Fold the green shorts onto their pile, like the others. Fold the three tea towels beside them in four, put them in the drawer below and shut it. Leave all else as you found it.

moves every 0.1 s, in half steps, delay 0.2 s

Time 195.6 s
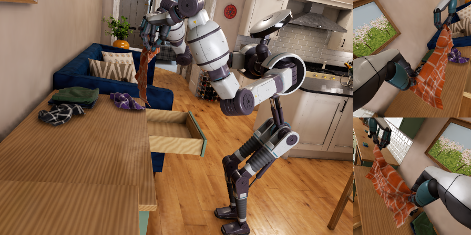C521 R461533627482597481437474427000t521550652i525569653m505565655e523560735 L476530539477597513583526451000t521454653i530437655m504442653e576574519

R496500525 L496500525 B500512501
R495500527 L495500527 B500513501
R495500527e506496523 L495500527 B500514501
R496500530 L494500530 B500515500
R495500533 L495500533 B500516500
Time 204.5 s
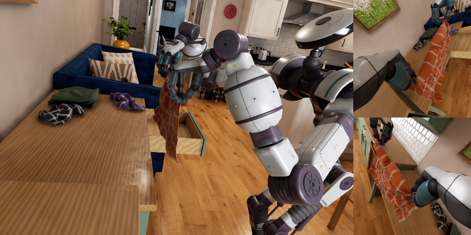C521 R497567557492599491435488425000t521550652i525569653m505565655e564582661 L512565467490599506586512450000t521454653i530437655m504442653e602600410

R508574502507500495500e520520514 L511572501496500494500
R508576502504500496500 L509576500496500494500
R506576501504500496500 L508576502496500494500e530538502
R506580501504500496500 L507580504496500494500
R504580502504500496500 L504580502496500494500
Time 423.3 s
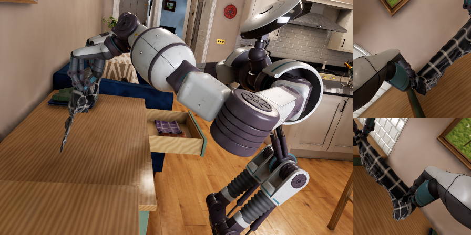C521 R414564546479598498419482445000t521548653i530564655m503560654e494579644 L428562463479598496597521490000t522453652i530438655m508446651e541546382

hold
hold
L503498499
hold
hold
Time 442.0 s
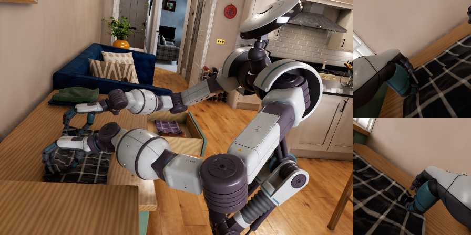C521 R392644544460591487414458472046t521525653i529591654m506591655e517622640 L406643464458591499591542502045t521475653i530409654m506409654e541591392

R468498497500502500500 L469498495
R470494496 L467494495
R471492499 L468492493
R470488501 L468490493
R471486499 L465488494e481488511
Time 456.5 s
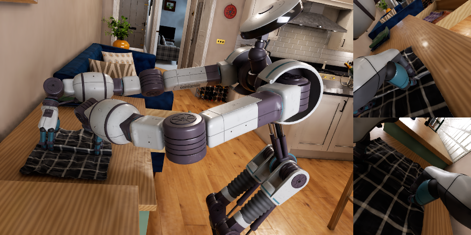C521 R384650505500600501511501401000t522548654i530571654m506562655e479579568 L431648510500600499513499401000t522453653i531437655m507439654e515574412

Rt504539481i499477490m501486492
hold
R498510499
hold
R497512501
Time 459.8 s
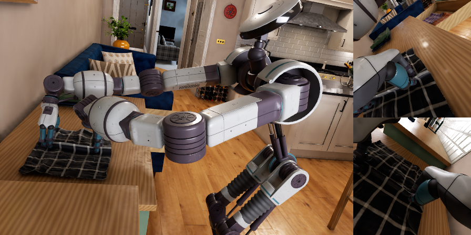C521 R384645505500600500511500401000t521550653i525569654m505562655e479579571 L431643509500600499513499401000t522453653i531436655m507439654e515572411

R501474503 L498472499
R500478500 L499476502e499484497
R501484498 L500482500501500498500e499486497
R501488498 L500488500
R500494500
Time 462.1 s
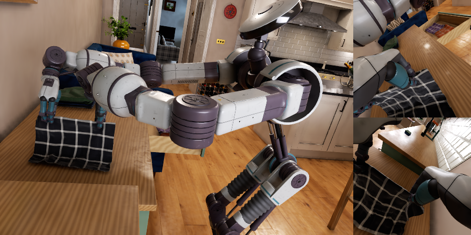C521 R388612499500600500513500401000t521550653i525569654m505562655e476570578 L435610504500600501515501401000t522453653i531436655m507439654e519556403

R520454470 L518456473
R522458466 L522458471
R522458464 L521456468
R523460462 L522460464
R526462462500498500500 L524460461e528476471
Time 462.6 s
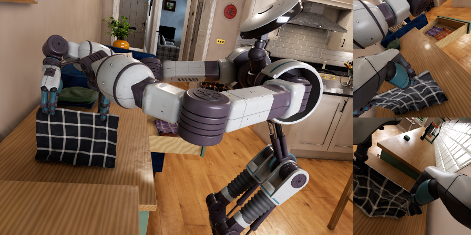C521 R393599490500600500514500401000t521550653i525569654m505562655e475566576 L440597497499600501515501401000t522453653i531436655m507439654e524551396

R528462458 L526460457498498499500
R529462456 L528464458
R528468458 L527470460
R524476461 L524474465
R517484471 L517482471
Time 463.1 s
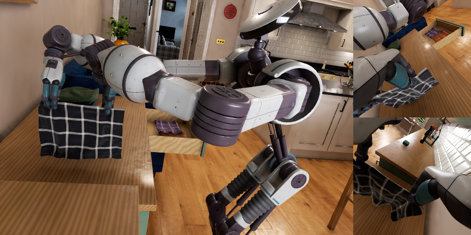C521 R399590481500600500514500401000t521550653i525569654m505562655e475563572 L446588487499600500516500401000t522453653i531436655m507439654e533546388

R513488479e500490496 L512488481
R507494490 L505496489
L501498498
R499500502
hold
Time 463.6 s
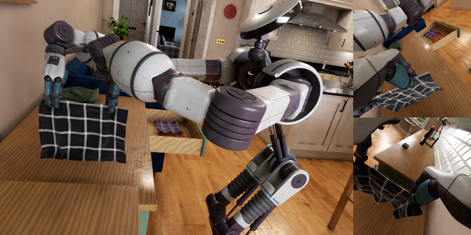C521 R403587475500600500514500401000t521550653i525569654m505562655e475562571 L450584481499600500516500401000t522453653i531436655m507439654e536545385

hold
hold
hold
hold
hold
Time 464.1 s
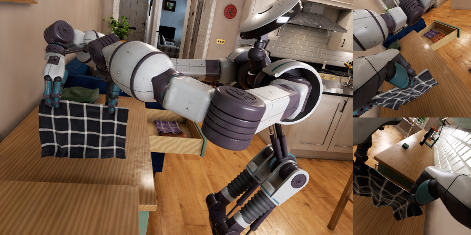C521 R403587475500600500514500401000t521550653i525569654m505562655e475562571 L450584482500600500516500401000t522453653i531436655m507439654e536545386

hold
hold
hold
R499506502 L501506503
R498512508 L501512507
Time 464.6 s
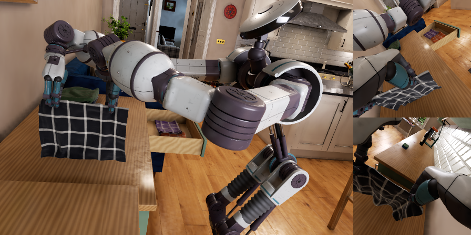C521 R403587475500600500514500401000t521550653i525569654m505562655e475562571 L450584482500600500516500401000t522453653i531436655m507439654e536545386

R497520514 L497522514
R495524520 L495526520e493504505
R494528526 L496528525
R494528530498498499500 L496526530
R495520533 L495522533
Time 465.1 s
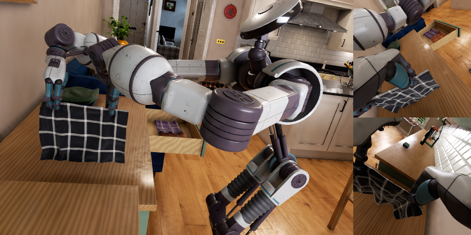C521 R402592479500600500514500401000t521550653i525569654m505562655e475565574 L449590486500600500516500401000t522453653i531436655m507439654e534547387

R494516539496500500500 L495518538
R494512544 L495512542498500499500
R493514546496500498500 L493512546496500498500e471494526
R491510545495500497500 L492510547496498500500e470490528
R493512546494500499500 L492512543e473494527
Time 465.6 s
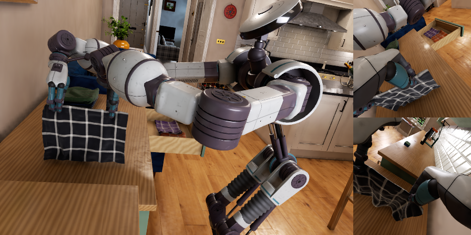C521 R401596488500600497515498401000t521550653i525569654m505562655e476571583 L448594494500600499516499401000t522453653i531436655m507439654e528548393

R494514544496500500500 L494512544497500501500
R493514541494500499500 L495514542496500500500
R493520541492500498500 L495518542496500500500
R492520543490500497500 L492520538494500499500
R493522541490500497500 L494522539494500499500
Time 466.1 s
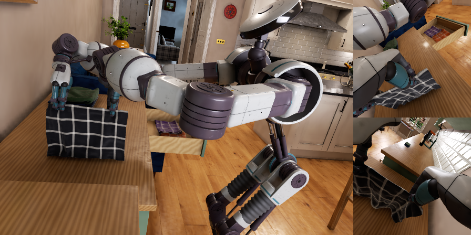C521 R399599499501600492515492401000t521550653i525569654m505562655e477576592 L446598506501600495517495402000t522453653i531436655m507439654e521548400

R494526539490498497500e508520533 L494524539494500499500e472496533
R494526539491500500500e508520533 L495526538494500499500e474496534
R492526538491500500500e510524530 L495526538494500499500e476498535
R493528537489500499500e512526524 L495526538496500500500e477502533
R494532535490500497500e512526521 L494530535494500499500
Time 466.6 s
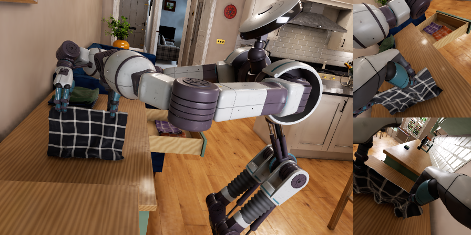C521 R397605509502599483515483403000t521550654i525569654m505562655e480582600 L444604516502599489517489402000t522453653i531436655m507439654e514547409

R495528533488500496500e512524521 L495528533494500499500
R495532533487500498500 L495532531493500501500
R495534533487500498500 L495532531493500501500
R495536531489500499500 L495534531492500498500
R495536529489500499500 L496536530492500498500
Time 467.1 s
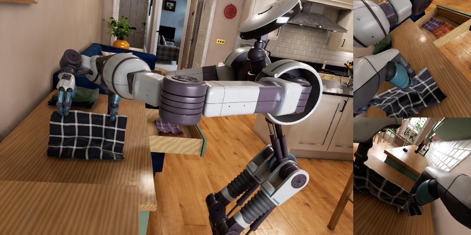C521 R396614519504596472514471405000t521550654i525569654m505562655e483589606 L443613525503598483517483403000t522452653i531436655m507439654e508549418

R494538530487500498500 L495536529494500499500e479502537
R495538529487500498500 L495536527493500501500
R495538527487500498500 L495536527493500501500
R495538527489500499500 L498538526492500498500
R496540525489500499500 L497538523492500498500
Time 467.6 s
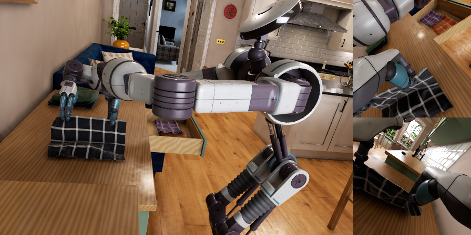C521 R395623525505592462514462409000t521550654i525569654m505561655e486596608 L442621532504597477516476404000t522452653i531436655m507439654e502550427

R495542524487500498500 L497540523491500500500
R495540522487500498500 L497540523493500501500
R495542522488500496500 L497540523494500499500e486508538
R495540522488500496500 L497538523492500498500
R495538524489500499500 L496536525493500501500
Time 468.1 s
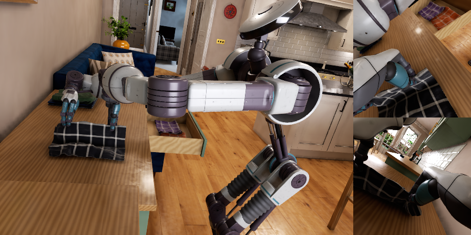C521 R394633531507588452513452413000t521550654i525568654m505561655e488601607 L441631538505595470516470406000t522452653i531436655m507439654e498554437

R495540527491500500500 L496538525494500499500
R495534524494500499500 L497532523496500500500
R496528521496500500500 L498528521496500500500
R496520516496500498500 L498522517
R498514513498500499500 L499514511
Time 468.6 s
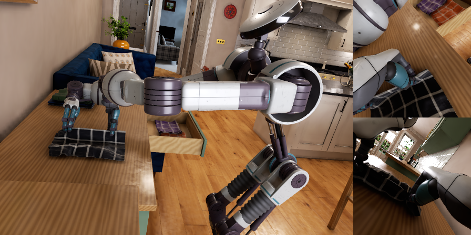C521 R393643537508583444512444418000t521550654i525568654m505561655e488601605 L440641544506593464516464408000t522452653i531436655m507439654e495557446

L500506504
hold
hold
hold
R499502502t505537482m502487493 L501500503t504463483m500511494
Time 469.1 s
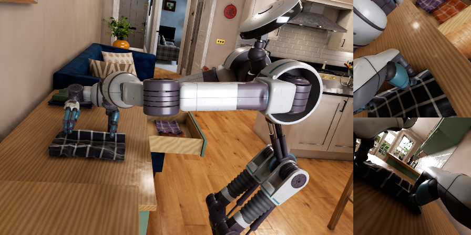C521 R392645539508582443512443419000t521550654i525568654m505561655e488601604 L439643546506593464516463408000t522452653i531436655m507439654e495558448

Rt503524489i504487494m501497496 L500500504t503475490i498515493m499502497
R498500504t501498497i504505499m499509498 L498500508t501500497i499493498m499486500
R498496504t499480500i502518501m498524501 L497498510t500518500i499479500m499476501
R497496505t498476500i501520501m499519500 L498498513t500523500i499478500m500479500
R499498506t499479501m499518500 L498498513t500521501i500480500m500484500
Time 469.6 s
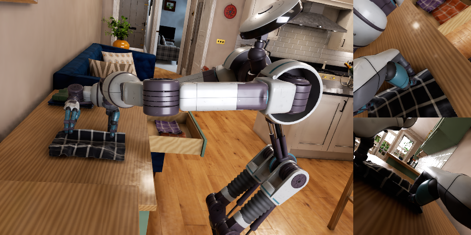C521 R392645540508582443512443419005t522547652i529574653m506571654e488600604 L439643547506593464516463408005t522454651i530429654m506427654e495559449

R499498506t500492500m499508499 L498498513502500501500t500508500i500492499m500493500e497496510
R499498506i500501500 L497498514i500498500e497496510
R499498506m500501501 L497498514t500499501e496498512
R499500506 L497500514503502499500i500501500e496502512
R497498505 L495498513e497502510
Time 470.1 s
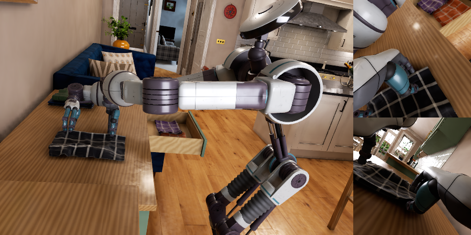C521 R392645541508582443512443419041t522527653i530589654m506589654e487600605 L439643551506593464516464408041t522473653i530411655m506412654e494558452

R497496505 L496498512
R500500504 L499498511
R500498504 L499498511
R500498504498498499500 L499498511
L499500506502500501500
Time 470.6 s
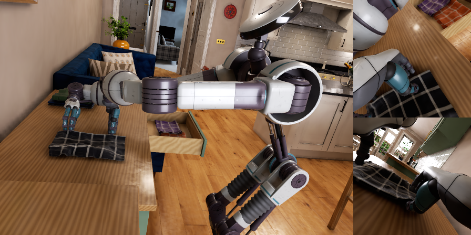C521 R391644542508582443512443419041t522527653i530588654m506588655e487599605 L438642554506594465515465408040t522472654i530412654m506412654e493559455

R499500502500500500500 L498500504
hold
hold
hold
R497492514t500496500i500504500m500504499 L498494508t500504500i500497500m500497500
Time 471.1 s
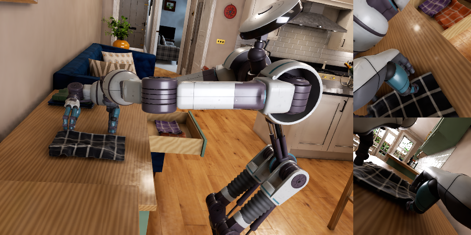C521 R391644543509582443512442419041t522527653i530588654m506588655e487599605 L438642555506594466515466407040t522472654i530412654m506412654e493559455

R496482530503500499500t500493500i500507500m500508499 L497488519503500499500t500507500i500493500m500493500
R493470546506500501500t500490500i500510501m500510500 L495478527504498500500t500510500i500490500m500490500
R494462553508504502500t500489500i500511500m500511500e502486546 L495470524506496501500t500511500i500489500m500489500
R495450546512512499500t500491500i500508500e522502572 L496458504508490502500t500509500i500491500m500491500
R500444536516522499500t500495500e536520590 L499450479512482504500i500495500m500495500
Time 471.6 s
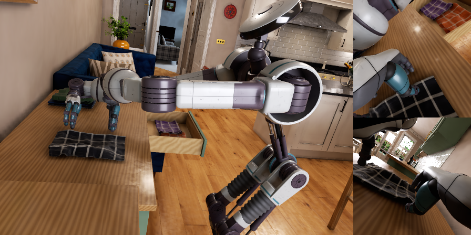C521 R390637553507584447511446416064t521516653i530600655m506600654e487596610 L437637560506595470517469406063t521483654i530400654m506400654e493558458

R506442523518528500500e544522591 L502444456512478504500
R509442518518530500500 L501442445512478504500
R512452513518528500500 L500454437512478504500e525474419
R512468508516528499500 L500470437512476504500e526482421
R512484504513528497500 L497482440509474504500e526486430
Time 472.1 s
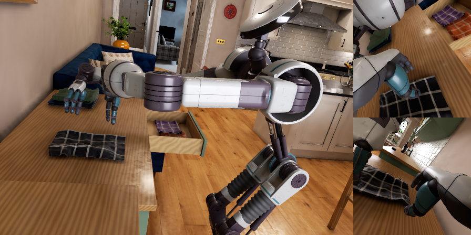C521 R391625559497592461491461408070t521513653i530603654m506603654e496599632 L437625550507598480534479408070t521487654i530397654m506397654e497551440

R513494500512530495500 L497496443505470503500e526490439
R515498496510530494500 L497498445504468504500e524488447
R519498494508530493500 L497500445504466504500e526488448
R522500491508530493500 L495500444504466504500e527488451
R524500488508530493500 L495502444503466504500
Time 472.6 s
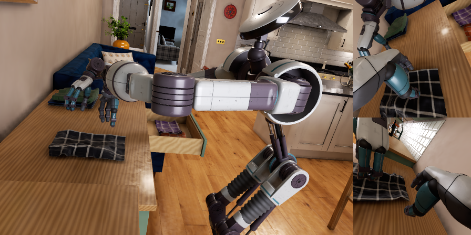C521 R394623559493596474464473411070t521513653i530603654m506603654e503599644 L436622535507599488559486420070t521487654i530397654m506397654e504548423

R527500487508530493500 L493500443502466505500
R530504481508530493500 L491500442502466505500
R530502480510530494500 L489500441504466506500
R533502474511530492500 L490500439504466504500e530498459
R537500471509530491500 L490500439503466504500e528496463
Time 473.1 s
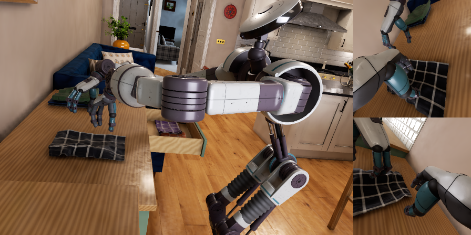C521 R401623556493599484439483422070t521513653i530603654m506603654e507598651 L434622520506600494581492442070t521487654i530397654m506397654e512547412

R539502466509530491500 L489500438502468505500e526498466
R543508463511530492500 L488504436502468505500e526506466
R542506461510530494500 L485500436502466505500e524504470
R539504462508528493500 L487500442503470504500e522504473
R536504464507524495500 L489500450503474504500
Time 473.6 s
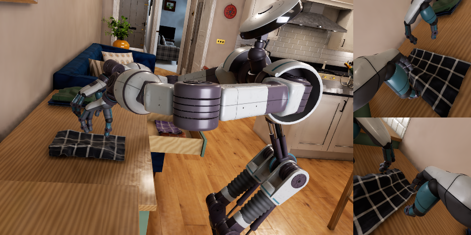C521 R412624547497600495419494441070t521513653i530603654m506603654e507599650 L431623504503600498595497469070t521487654i530397654m506397654e519547402

R529504470506518496500 L490500462501480503500
R522506479504512496500 L494502472501486503500
R510504489 L497500487
L500500496499498502500
R500500500
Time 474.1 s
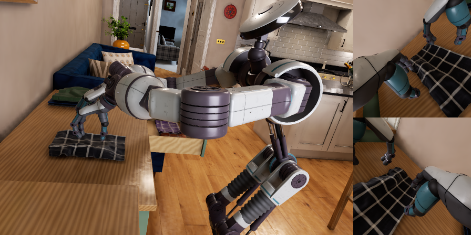C521 R418625541500600499411500454070t521513653i530603654m506603654e504601645 L429623494500600501599500485070t521487654i530397654m506397654e523549398

hold
Rt500503500i500498500m500499500 L501500503t500497500i500502500m500502500
R492500503500496500500t500507500i500495500m500495500 L504500506500504500500t500494500i500505500m500505500
R484500505500490500500i500495500 L506500514500510500500i500505500
R473500509502482501500t500505500i500495500m500495500 L509502522500518500500t500496500i500505500m500505500
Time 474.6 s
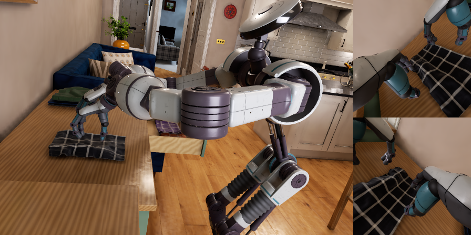C521 R418625541500600499412500453065t521515653i530601654m506602654e504601645 L429622495500600500599500484065t522485654i530399654m506399654e523549398

R465500512502476501500t500504500i500495500m500495500 L513500531500524500500t500496500i500505500m500505500
R458498512500472500500t500502500i500498500m500499500e488480496 L517500538500530500500t500498500i500502500m500501500e495492506
R454498511499468502500t501512498i500492499m500497499e486478493 L517500542500532500500t500488498i500508499m500504499e491490509
R454498511499466502500t500501500i500499500m500499500 L516500544500534500500t500499500i500501500m500501500e490492511
R458502508500466500500t500505500i500496500m500497500 L516502544501534498500t500494499i500504500m500503500
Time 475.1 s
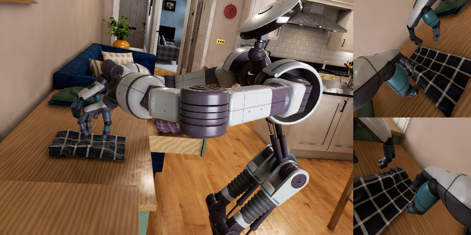C521 R408625544500600500427500432047t522526652i530592654m506595654e501596644 L433622504500600500592500460048t522475653i530408654m506405654e521548400

R462500508500466500500t499495501i500503501m500500501 L516500544501534498500t500504501i500497501m500500501
R467498503500466500500 L513498545500534500500t500503500
R472498502500466500500 L512500547500534500500
R476500499501468503500 L511500548501534498500
R479502496501468503500 L511504550503534499500e480502526
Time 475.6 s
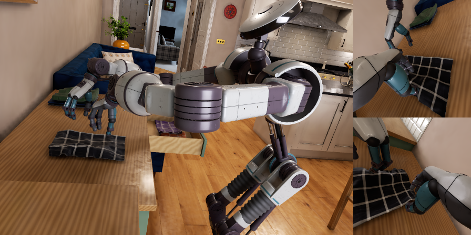C521 R399625545500600500449500414051t521523653i530594655m506594655e496593637 L437623515500600499577499436051t521478653i530406655m506406655e518547404

R483508494502466501500 L509508554502534501500e474504534
R486512488500466500500 L506514559500534500500
R488520485501468498500 L508520564501534498500
R488522483502468501500 L505522565501534498500
R489528481502468501500 L504528563502534501500
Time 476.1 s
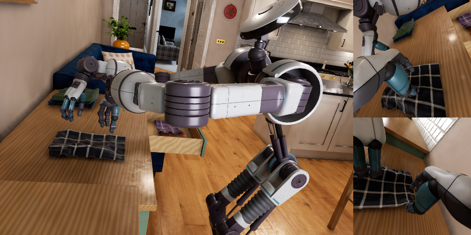C521 R395628542500600500480500402052t521522653i530594655m506594655e490592627 L439626532500600499550499414052t521478653i530406655m506406655e511550413

R493532483502468501500 L505532556502534501500e474536547
R495534484502468501500 L505536547500534500500e478536545
R497538487502468501500 L503538533500534500500e483540538
R497542492501472498500 L501542521502530501500e489544530
R497544496501482498500 L500544509500518500500
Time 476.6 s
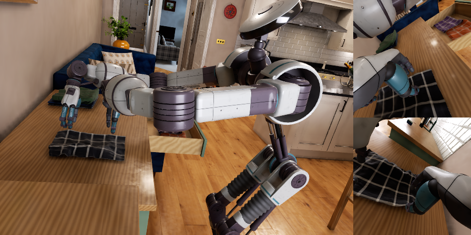C521 R393636539499600500507500400052t521522653i530594655m506595655e486591615 L440634544500600499524499403052t521478653i530406655m506406655e504560425

R498546499 L501548503500506500500
R500542500502500501500 L502542501
R500530500 L501530498
R500516500 L500514500
hold
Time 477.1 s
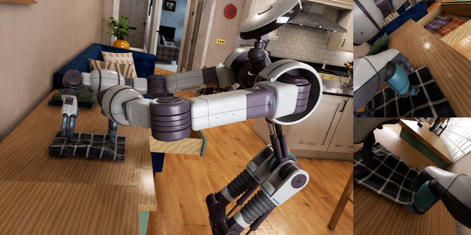C521 R393647538500600501515501401052t521522653i530594655m506595655e485593609 L440645545500600499516499401052t521478653i530406655m506406655e504568428

hold
hold
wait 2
R500504500 L500504500
R500508500 L500508500
R500510500 L500510500
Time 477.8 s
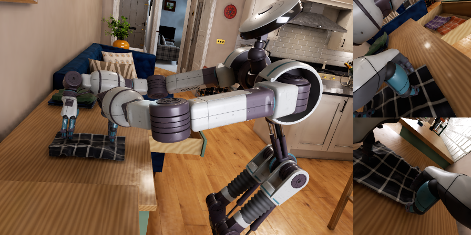C521 R393647538500600501515501401052t521522653i530594655m506595655e485593609 L440645545499600499517499401052t521478653i530406655m506406655e504569428

R500508500 L500508500
R500508500 L500508500
R500508500 L501508498
R500510500 L501510498
R500510500 L500510500
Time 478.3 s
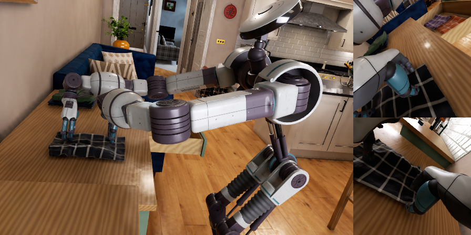C521 R393650538500600501515501401052t521522653i530594655m506594654e486594608 L440647545499600500517500401052t521478653i530406655m506406655e504570429

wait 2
Lm500499500
Ri500501500
Rt500502500i500498500m500499500 Lt500498500i500503499m500501500
R498510504t500506500i500495500m500495500 Lt500495500i500506499m500504500
R497510505t500505500 L499508502i500505500
R498510508t500505500i500495500m500495500 L497508505i500504500m500504500
